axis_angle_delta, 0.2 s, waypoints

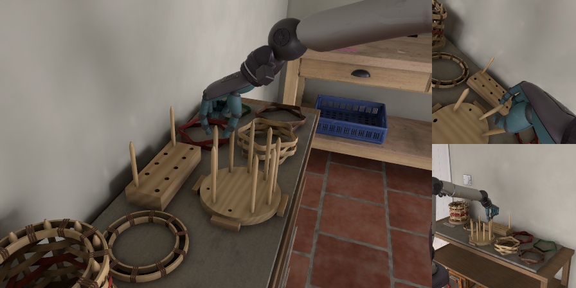R 624 16 159, 7 1 -100, 99 15 7, 7, tips 21 28 124, 21 66 125, 6 35 74, -9 33 67, -20 34 60. Base. Camera 390 637 525, 31 -80 -52, -93 -36 1

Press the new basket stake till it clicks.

position: -0.1 0.0 1.8; gripper: 0.7; thumb: 0.0 0.0 0.0; middle: 0.0 0.0 0.0; ring: 0.0 0.0 0.0; little: 0.1 0.0 0.0
base: 0.0 0.0 0.0
